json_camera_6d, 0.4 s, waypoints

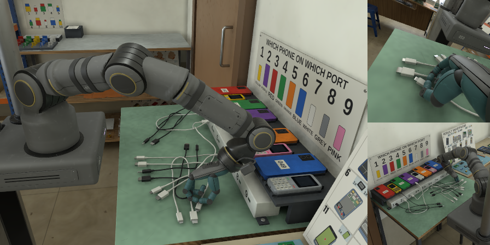R 35 194 706, -15 98 12, -96 -17 22, 0, tips 15 33 87, 16 46 89, 5 36 58. Base. Camera 502, 1 -89 -46
{"arm": {"position": [0.035, 0.194, 0.706], "rotation": [-0.236, 0.083, -0.968, -0.961, -0.169, 0.220], "gripper": 0.000, "thumb": [0.015, 0.033, 0.087], "index": [0.016, 0.046, 0.089], "middle": [0.005, 0.036, 0.058]}, "base": [0.000, 0.000, 0.000]}

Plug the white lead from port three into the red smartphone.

{"arm": {"position": [0.045, 0.196, 0.704], "rotation": [-0.243, 0.078, -0.967, -0.961, -0.152, 0.229], "gripper": 0.002, "thumb": [0.015, 0.029, 0.091], "index": [0.015, 0.050, 0.092], "middle": [0.005, 0.036, 0.062]}, "base": [0.000, 0.000, 0.000]}
